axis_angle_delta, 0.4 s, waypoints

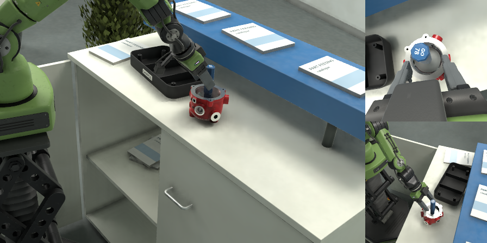R 572 -78 1033, 58 6 -81, 9 -100 0, 60. Camera -55 -1157 1663, 39 75 -53, 90 -43 6

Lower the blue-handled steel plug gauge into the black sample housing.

position: 3.0 0.4 -0.3; rotation: -0.03 -1.00 0.02 0.2
